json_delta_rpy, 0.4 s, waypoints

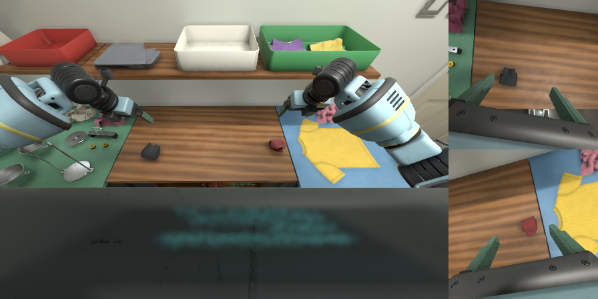R 529 -268 1047, 43 1 -90, 1 -100 0, 96. L 497 331 1050, 42 -7 -90, -17 -99 -1, 106. Base. Head 0 54. Camera 80 0 1434, 58 0 -81, 0 -100 0

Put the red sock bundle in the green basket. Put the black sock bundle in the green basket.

{"right": {"position": {"x": 0.6, "y": -9.1, "z": -63.1}, "rotation": {"roll": -0.4, "pitch": 3.2, "yaw": -0.3}, "grip": 0.92}, "left": {"position": {"x": -4.9, "y": 35.6, "z": -63.2}, "rotation": {"roll": 0.5, "pitch": 2.8, "yaw": 0.2}, "grip": 1.00}, "base": {"forward": 0.1, "left": -0.1, "turn_left": 0.0}, "head": {"pan": -0.1, "tilt": -0.1}}
